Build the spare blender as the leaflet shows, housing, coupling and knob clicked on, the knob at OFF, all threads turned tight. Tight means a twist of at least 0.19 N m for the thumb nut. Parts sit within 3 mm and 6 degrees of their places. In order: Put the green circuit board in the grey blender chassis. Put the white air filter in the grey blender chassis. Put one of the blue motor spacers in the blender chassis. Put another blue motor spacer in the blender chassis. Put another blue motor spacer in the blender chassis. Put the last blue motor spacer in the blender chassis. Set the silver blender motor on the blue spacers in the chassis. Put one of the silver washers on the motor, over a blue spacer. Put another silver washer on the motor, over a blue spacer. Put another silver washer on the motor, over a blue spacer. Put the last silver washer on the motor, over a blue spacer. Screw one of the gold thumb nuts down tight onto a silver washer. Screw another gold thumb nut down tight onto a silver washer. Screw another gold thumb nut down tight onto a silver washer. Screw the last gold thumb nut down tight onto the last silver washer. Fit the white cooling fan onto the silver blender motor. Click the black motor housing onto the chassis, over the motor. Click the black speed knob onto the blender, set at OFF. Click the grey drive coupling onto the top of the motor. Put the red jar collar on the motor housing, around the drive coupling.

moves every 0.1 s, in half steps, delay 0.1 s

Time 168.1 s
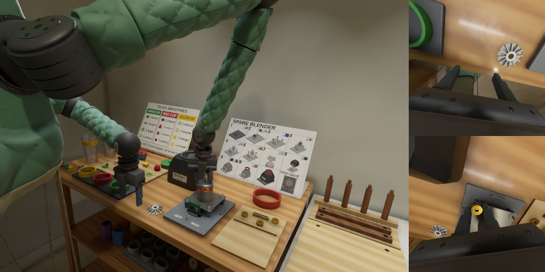C517 R501619463500600500600500498026e535446430 L436624442500600500584499446074e344551525

hold
hold
hold
hold
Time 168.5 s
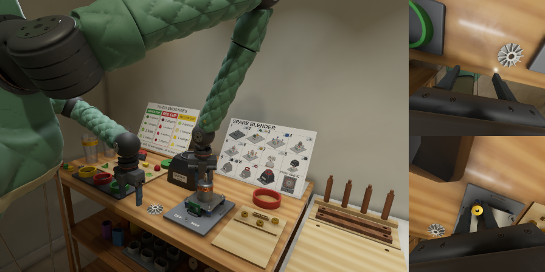C517 R501619464500600500600500500026e535446430 L436624442501600500584499446074e343551525

R498496496500526500492
R496498497500554500500
R497498495500582500500
R496498496500600500500
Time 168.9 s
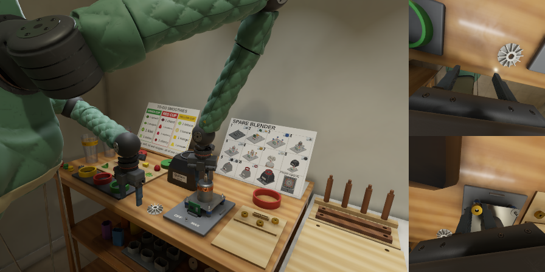C517 R501618464500600500597500475024e539449426 L436624442501600500584499446074e344551525

R496498496502612499500e548558436
R496498497502612499500
R496498497500614500500
R496498497501612502500
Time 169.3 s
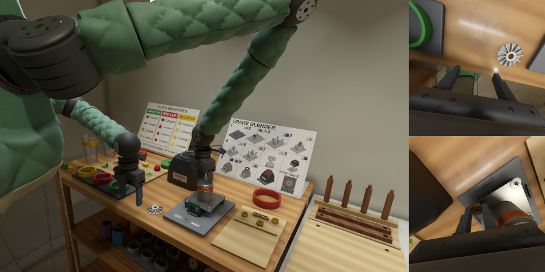C517 R501618464501600500550500413024e549459410 L436624442500600500584499446074e343551525

R496498497501614502500e526552454
R496498497500612500500
R496498497500614500500
R496498497502612499500
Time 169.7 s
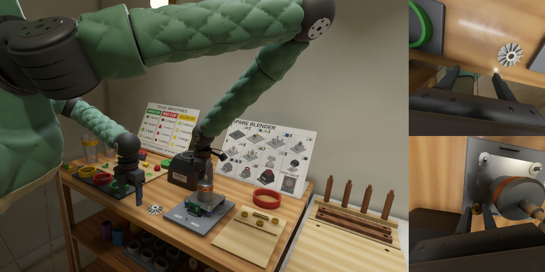C517 R501619464500600500470500405024e555469399 L436624442501600500584499446074e343551525

R496498497502614499500
R496498497500614500500
R496498497500614500500
R496498497500612500500
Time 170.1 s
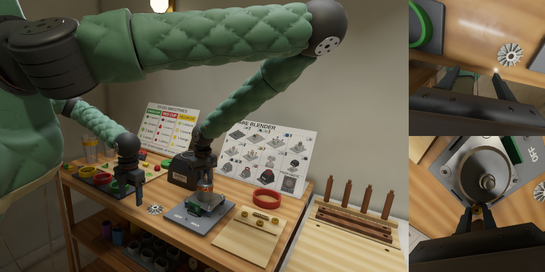C517 R501619464500600500409500458024e558478390 L436624442501600500584499446074e343551525

R496498497500612500500
R496498497500612500500
R496498497500614500500e504532489
R496498497500614500500
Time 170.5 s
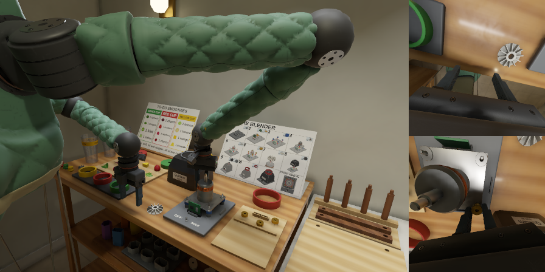C517 R501619464500600500407500537024e560484385 L436624442501600500584499446074e343551525

R496498497500614500500e501516502
R496498497500612500500e499502512
R496498497500612500500
R496498497500608500500e498496514
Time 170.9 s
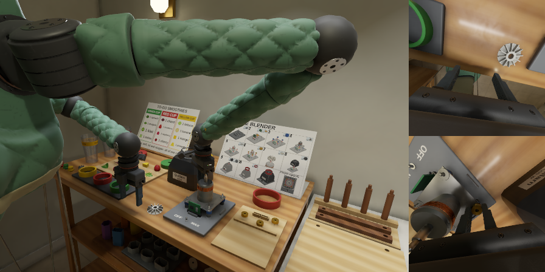C517 R501619464500600500463500593024e560488382 L436624442500600500584499446074e343551525

R496498497500594500500e495470534
R496498497500564500510e486450558
R496498497499514498506e481432574
R496496497499462498500e480440568
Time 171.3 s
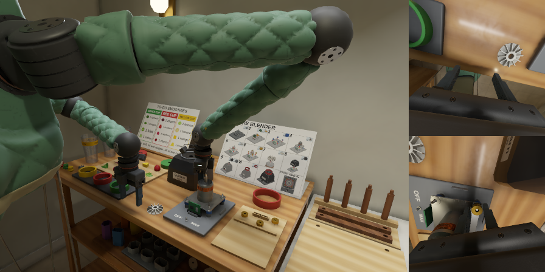C517 R501619463500600500520500598034e559483386 L436624442500600500584499446074e343551525

R497494499500422500500
R498496496498398501500
R499496498500388500500e479454557
R499496498500388500500
